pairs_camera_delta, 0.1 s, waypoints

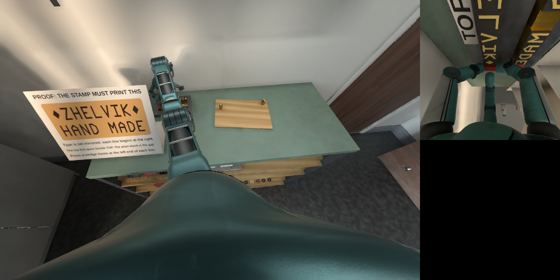R -284 -226 768, -49 48 73, -34 66 -67, 12, tips 0 -20 152, 16 9 151, -5 3 146. Base. Camera 599, 0 -51 -86

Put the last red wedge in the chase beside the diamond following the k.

position x=+0 y=+1 z=+2 rotation rx=-0.7 ry=+0.3 rz=+0.4 grip=-12 thumb thumb_x=+0 thumb_y=+10 thumb_z=-5 index index_x=-13 index_y=-7 index_z=-6 middle middle_x=+0 middle_y=+0 middle_z=+0 | base forward=+0 left=+0 turn_left=+0.0
